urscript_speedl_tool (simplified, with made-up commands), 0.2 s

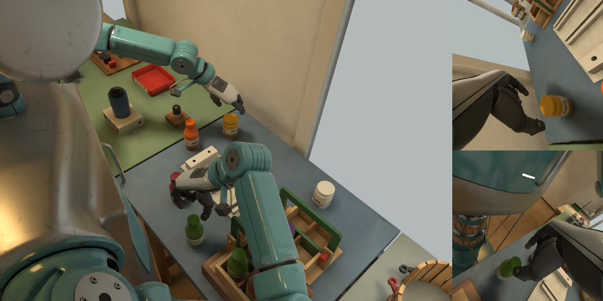R -67 680 429, -6 99 -11, -88 0 48, 29, tips 15 16 125, 15 77 126, 7 44 74. L 22 718 816, 20 91 37, -88 0 48, 42, tips 15 -8 125, 15 -86 126, 7 -44 74. Base. Camera 831, 1 75 67, 100 -1 0

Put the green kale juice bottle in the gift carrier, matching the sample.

right: speedl(in_tool([-0.007, 0.000, 0.052, 0.00, 0.00, 0.00]), a=5)
right: rq_move(177)
right: set_thumb([0.000, 0.000, 0.000])
right: set_index([0.000, 0.000, 0.000])
right: set_middle([0.000, 0.000, 0.000])
left: speedl(in_tool([0.000, 0.000, 0.000, 0.00, 0.00, 0.00]), a=5)
left: rq_move(144)
left: set_thumb([0.000, 0.000, 0.000])
left: set_index([0.000, 0.000, 0.000])
left: set_middle([0.000, 0.000, 0.000])
set_base([0.000, 0.000, 0.00])
